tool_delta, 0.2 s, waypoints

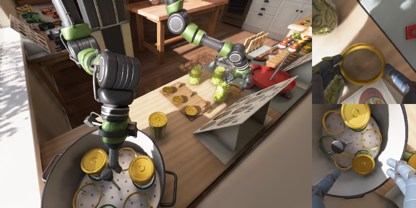R -97 399 189, 0 100 0, 20 0 98, 92, tips 0 -55 145, 12 54 147, -12 54 147. L 481 595 683, 0 100 0, 97 0 -23, 83, tips 0 49 145, 12 -51 147, -12 -52 146. Base. Camera 641, -1 73 68, 100 2 0

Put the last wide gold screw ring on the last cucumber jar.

R500500500500500500500t500500500i500500500m500500500 L494494437500500501485t500467494i500527497m500529497 B500500500
